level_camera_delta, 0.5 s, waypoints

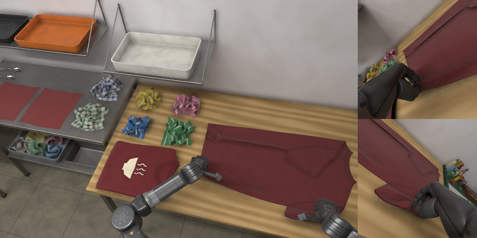R 431 1243 460, 1 100 3, 28 -3 96, 0, tips 17 45 122, 21 59 125, 5 57 124, -12 55 121, -27 57 109. L -10 1251 683, 1 100 3, -29 4 -96, 1, tips 16 -41 123, 20 -57 125, 4 -57 125, -12 -53 122, -28 -55 110. Base. Camera 1293, -8 78 63, 99 10 0

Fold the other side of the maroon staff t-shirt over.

R506468523501500500500t501512495i499489496m500497499r500500500l499502500 L501492506498499500499t502485494i500511496m500505498r500500500l500499500 B500500500
